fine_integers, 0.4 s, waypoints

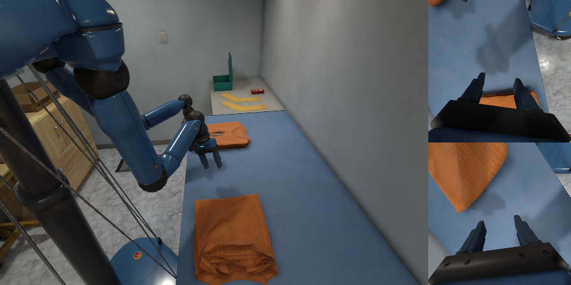R 439 -188 896, 0 -36 -93, -27 90 -34, 62. L 550 0 896, 2 -37 -93, -27 90 -36, 62. Base. Camera -125 -753 1528, 61 59 -54, 67 -74 -6
43889,-18813,89599,4152,-30173,5553,6179,54970,-34,89642,4135,-30256,5791,6164,0,0,0

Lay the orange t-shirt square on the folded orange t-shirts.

48082,-28575,88697,-2284,-28981,7411,6179,47052,-7676,89152,-2324,-28992,7488,6164,-1,1,1
